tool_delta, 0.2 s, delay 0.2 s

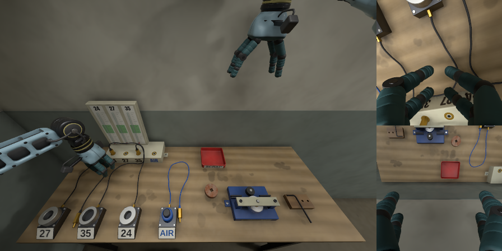R 199 124 396, 0 100 0, -100 0 -1, 112, tips 19 -66 131, 19 66 131, -19 66 131, -19 -66 131. L -345 485 275, 15 99 -8, -92 17 36, 15, tips 18 15 131, 19 -16 131, -19 -16 131, -19 15 131. Base. Camera 582, 0 66 75, 100 0 0

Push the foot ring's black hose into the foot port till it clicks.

R500500500500500500500 L563515507503534474501t500501500i500500500m500500500r500500500 B500500500
